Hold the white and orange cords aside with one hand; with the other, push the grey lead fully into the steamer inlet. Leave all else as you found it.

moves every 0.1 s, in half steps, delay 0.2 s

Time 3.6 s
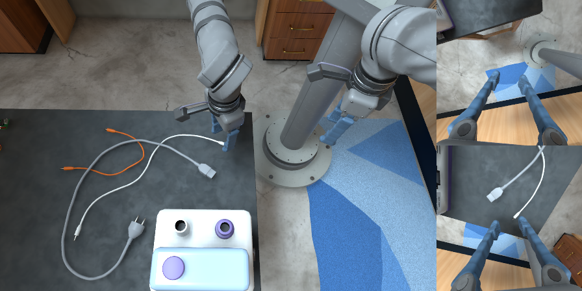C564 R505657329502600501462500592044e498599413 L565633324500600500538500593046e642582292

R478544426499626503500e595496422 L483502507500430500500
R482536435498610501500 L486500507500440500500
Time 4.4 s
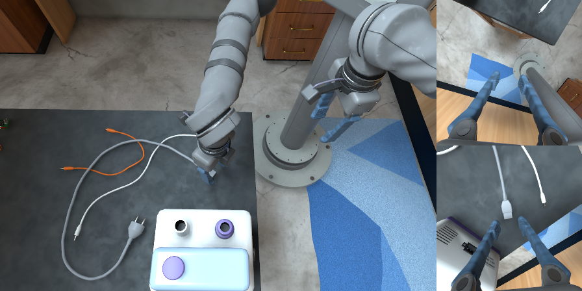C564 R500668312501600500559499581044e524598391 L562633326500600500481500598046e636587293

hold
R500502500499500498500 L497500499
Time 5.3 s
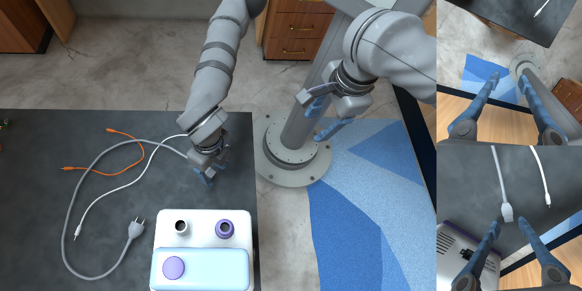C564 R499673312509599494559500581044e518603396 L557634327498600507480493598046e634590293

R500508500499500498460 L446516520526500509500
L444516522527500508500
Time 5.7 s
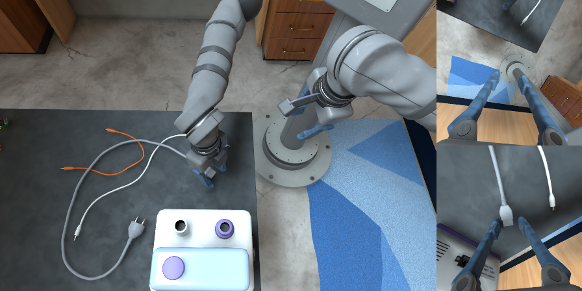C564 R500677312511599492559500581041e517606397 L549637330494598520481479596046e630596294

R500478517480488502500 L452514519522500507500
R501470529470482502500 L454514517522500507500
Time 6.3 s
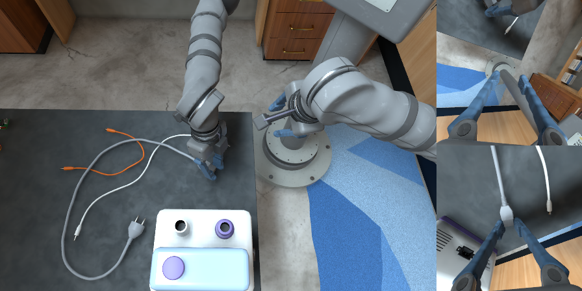C564 R500674315511597479552513584021e502612412 L537640335490591539483460590046e623603297

R504466563432462501500 L446516520526500509500e467544523
R503468564431462502500 L446516520527500508500
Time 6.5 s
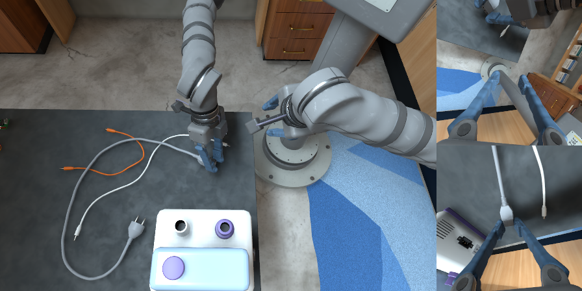C564 R500671319513593465545526586021e494618425 L533641336488589545484454587046e621606298

R503470564431462502500 L446516520527500508500
R503474564431462502500 L445516519526498506500
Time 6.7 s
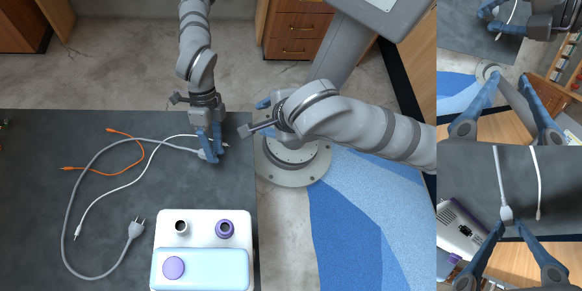C564 R501668324517586451537541584021e490625438 L529643338487585551485448584046e618609300

R500478563431462502500 L446516520525498507500
R497480563431462502500 L444516522525500507500
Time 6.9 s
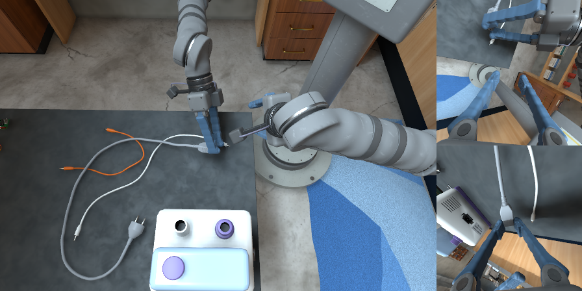C564 R501666329522576438528556578021e489632451 L525644339485581557486441580046e615612302

R496482564430462500500 L444514522526500509500
R496484564430462500500 L445516519526500509500
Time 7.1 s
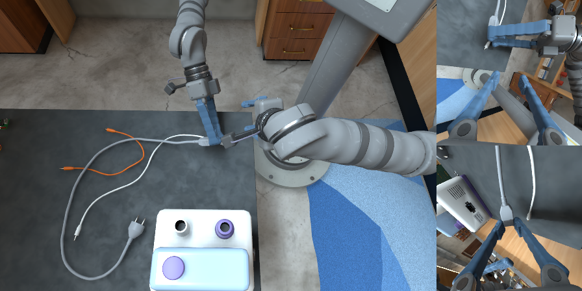C564 R502664334529564428520569570021e490637462 L521645341484576562486436575046e612614304

R494484565430462500500 L446516520527498508500
R494484562431464502500 L446514520527498508500
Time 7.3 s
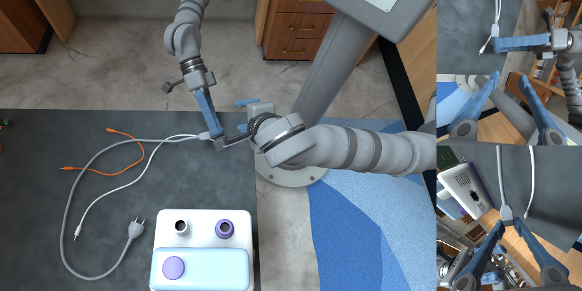C564 R502663339536550422513581558021e493642471 L516646343483572568488430571046e609616306

R493484561431464502500 L445514519526498506500
R494486558430464500500 L445514519525500507500
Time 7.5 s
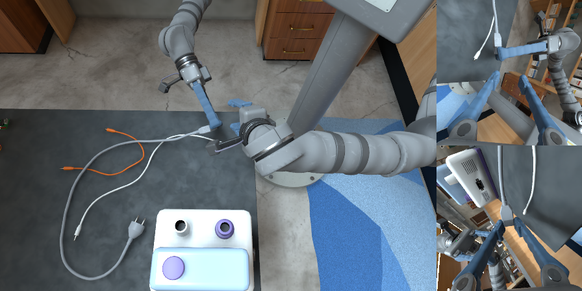C564 R501661344545536418507590543021e497647477 L512647344481566573490425565046e606618309

R494488558428464501500 L445514519525500507500
R493490556428462501500 L445514519525500507500
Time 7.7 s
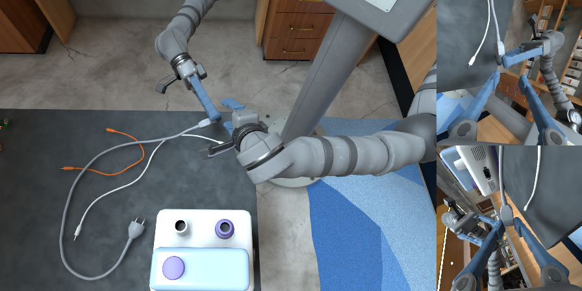C564 R501660349553521418503596527021e500650479 L508648346480560577491420559046e602620312

R494492558429462503500 L445514519526500509500
R493490553433464502500 L448514519525498507500
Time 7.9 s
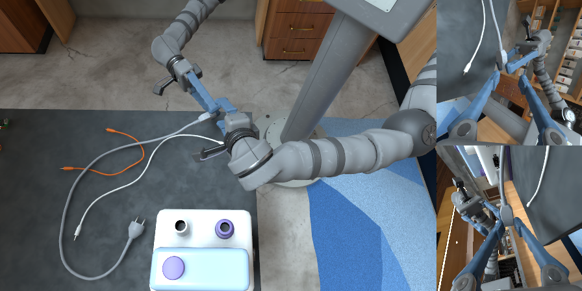C564 R501660353561506421501600509021e502653478 L504650347479554581492416554046e598620315

R493490546442470501500 L455512516522498507500
R495492535457476501500 L466510511515498504500
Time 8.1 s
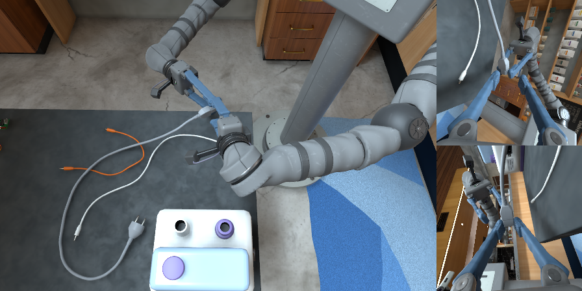C564 R500659358568492427501599490021e503653473 L499651349478548585494412548046e593620319

R498496521472484502500 L479506508
R500498510
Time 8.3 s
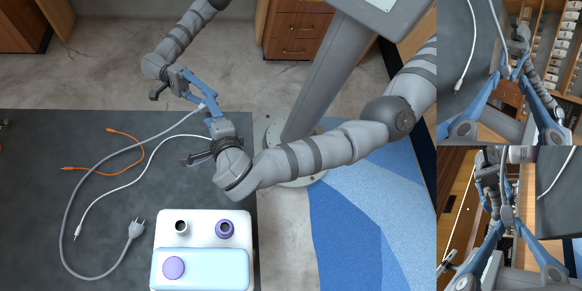C564 R500658362574481436502596473021e502652468 L495652350477541588496409542046e588619323

L496500501
L499500498500500500500
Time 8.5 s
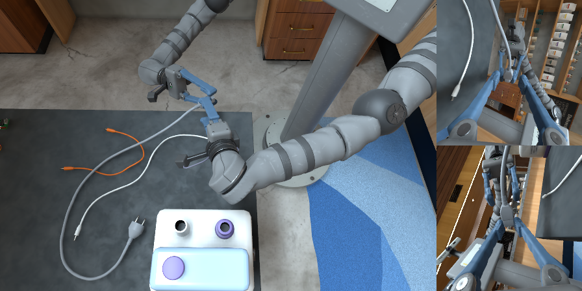C564 R499658364577475442503593464021e501651463 L493652351476538589496408539046e585618326

hold
R500500500500500500500 L500500500
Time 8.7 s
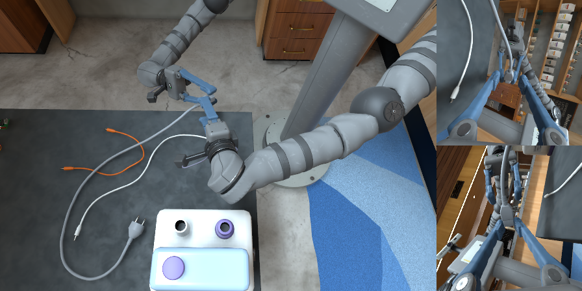C564 R499658365578474444503592462021e500650462 L493652351476538589496408538046e584617327

hold
hold
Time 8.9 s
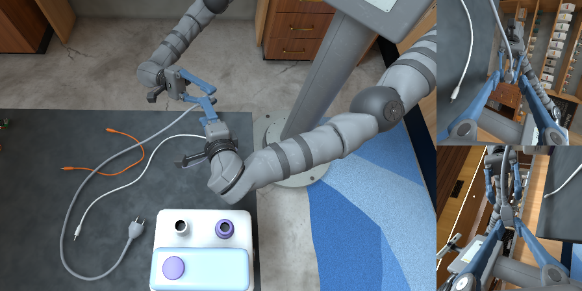C564 R499658365578474444503592462021e500650462 L493652351476538589496408538046e584617327

hold
hold
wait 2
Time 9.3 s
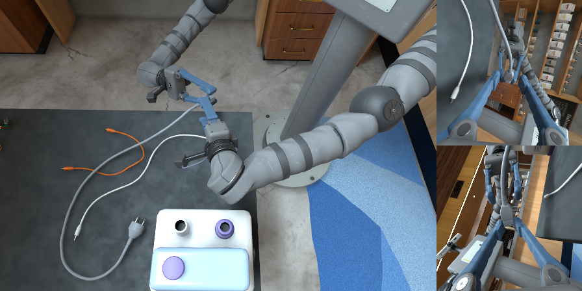C564 R499658365578474444503592462021e500650462 L493652351476538589496408538046e584617327

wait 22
L495508518503502501500
L490514534504502502500
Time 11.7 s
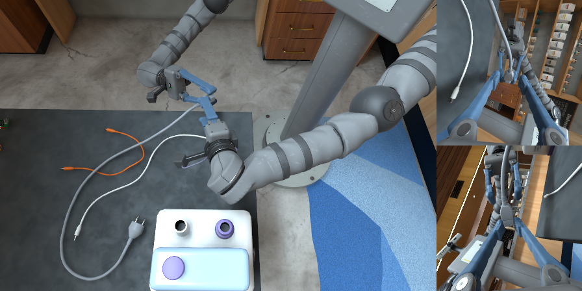C564 R499658365578474444503592462021e500650462 L493652351476538589496408538046e584617327

L486520546504504502500
L486518546504502502500
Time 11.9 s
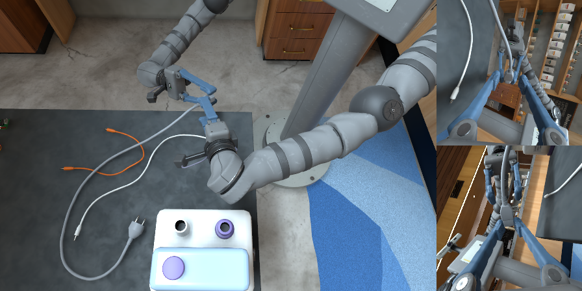C564 R499658365578474444503592462021e500650462 L492653352477538590497407538046e584617327

L489514537
L494510526
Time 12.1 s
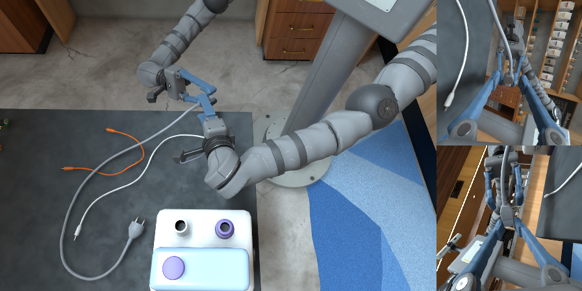C564 R499658365578474444503592462021e500650462 L491654356477536590498407537046e582618329

hold
L499504506500500500460
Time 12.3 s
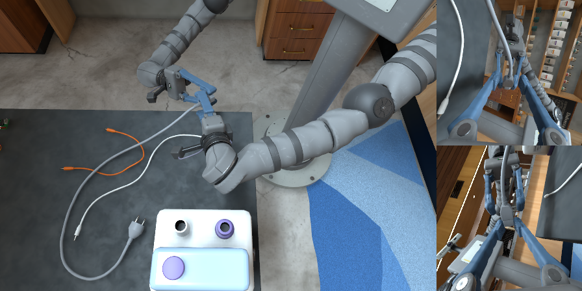C564 R499658365578474444503592462021e500650462 L490655359477535591498407536046e582619330

L498502501500500500460
L498500501500500500460
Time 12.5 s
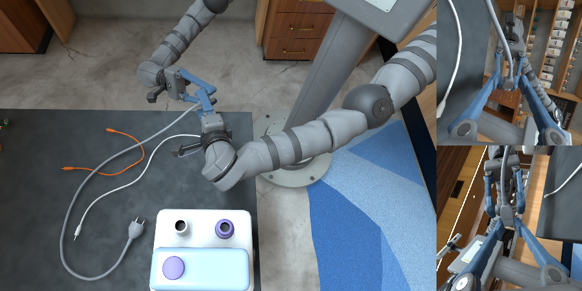C564 R499658365578474444503592462021e500650462 L490656360477535591498407536046e582620331

hold
hold
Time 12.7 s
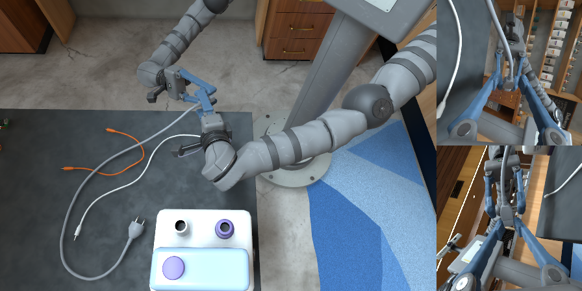C564 R499658365578474444503592462021e500650462 L490656360477535591498407536046e582620331

L500500500500500500470
R500500500500500500516
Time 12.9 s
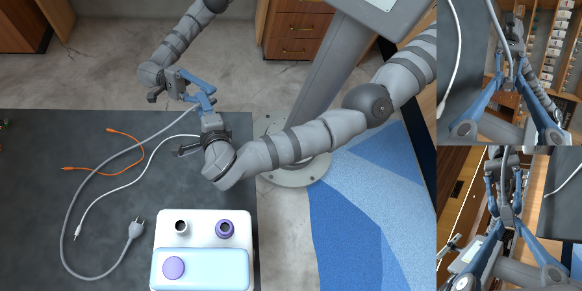C564 R499658365578474444503592462021e500650462 L490656360477535591498407536025e582620331

hold
hold
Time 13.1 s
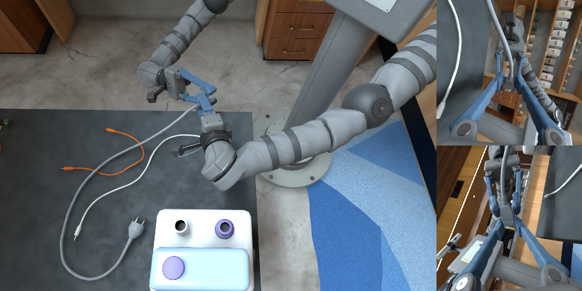C564 R499658365578474444503592462021e500650462 L490656360477535591498407536024e582620331

hold
hold
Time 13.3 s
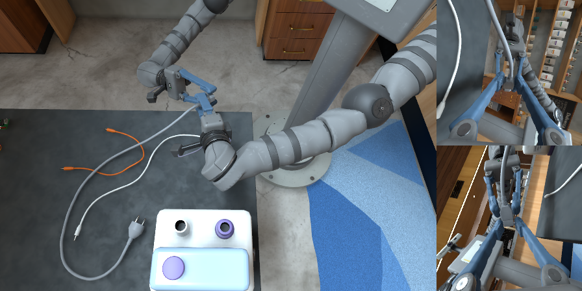C564 R499658365578474444503592462036e500650462 L490656360477535591498407536024e582620331

R492502506
R481504511501502502500 L499500498498500501500
R458502510506506508500 L498502494492500506500
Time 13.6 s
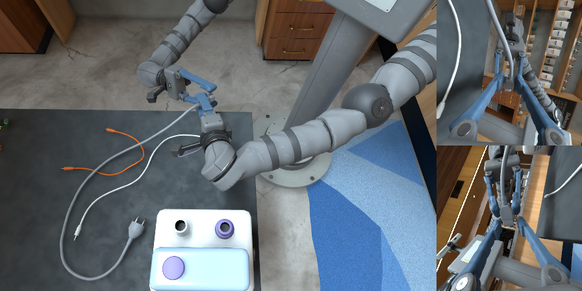C564 R499658365578474444503592462038e500650462 L490656360477535591498407536024e582620331

R437498504511512519500 L498504490481500515500
R421484481520522532500 L495508482467502530500
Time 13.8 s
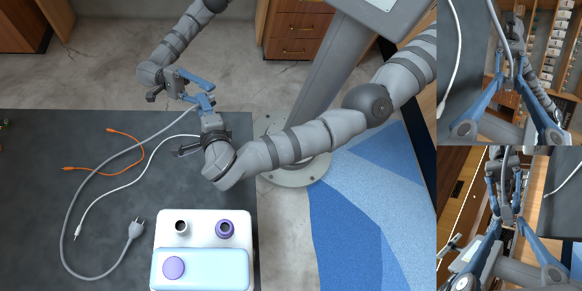C564 R498658366578474443503593462038e500650462 L490656360477535591498407536024e582620331

R414472460528530544522 L492510474453502545500
R413468441534536552500e464456532 L490510468443504554500e565534453
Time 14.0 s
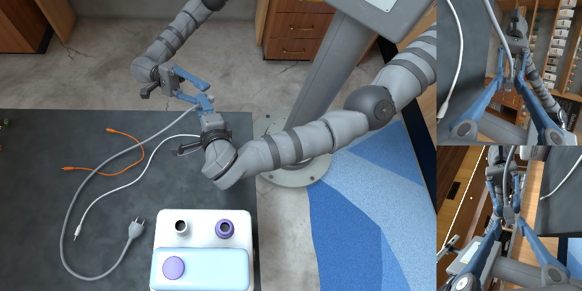C564 R493658366578480440497594465038e498648462 L490656359476539589502409541024e583621330

R412472429537538557500e464454522 L489510464435504557500e567534456
R416480424537538560500 L487510460432508557500
